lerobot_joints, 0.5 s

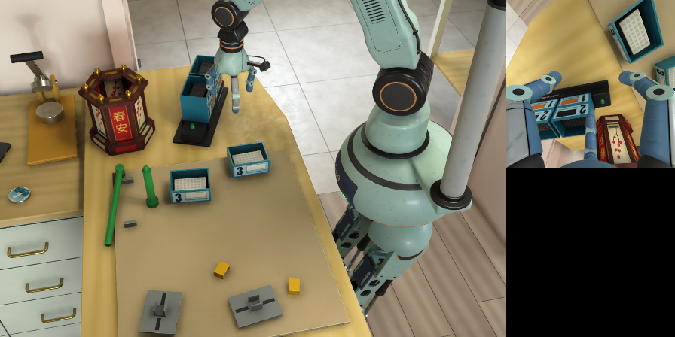R joints 33 17 119 4 40 -63, 350 -224 157, 1 0 -100, 88 47 0, 95, tips 0 -56 146, 48 28 147, -48 28 147. Torso joints 316. Base. Camera 524 940 1046, -14 -70 -70, -98 19 1
{"j1.pos": 32.6, "j2.pos": 17.4, "j3.pos": 118.8, "j4.pos": 3.8, "j5.pos": 39.6, "j6.pos": -63.4, "grip.pos": 67, "thumb_x.pos": 0.0, "thumb_y.pos": -56.2, "thumb_z.pos": 146.4, "index_x.pos": 48.1, "index_y.pos": 27.5, "index_z.pos": 146.5, "middle_x.pos": -48.1, "middle_y.pos": 27.7, "middle_z.pos": 146.7, "t1.pos": 315.7, "forward.pos": 0.0, "left.pos": 0.0, "turn_left.pos": 0.0}

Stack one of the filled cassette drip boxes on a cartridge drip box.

{"j1.pos": 19.6, "j2.pos": 16.2, "j3.pos": 132.4, "j4.pos": 3.0, "j5.pos": 27.3, "j6.pos": -29.1, "grip.pos": 68, "thumb_x.pos": 0.0, "thumb_y.pos": -56.4, "thumb_z.pos": 146.4, "index_x.pos": 48.5, "index_y.pos": 27.6, "index_z.pos": 146.5, "middle_x.pos": -48.5, "middle_y.pos": 27.8, "middle_z.pos": 146.7, "t1.pos": 315.7, "forward.pos": 0.0, "left.pos": -0.1, "turn_left.pos": 0.0}
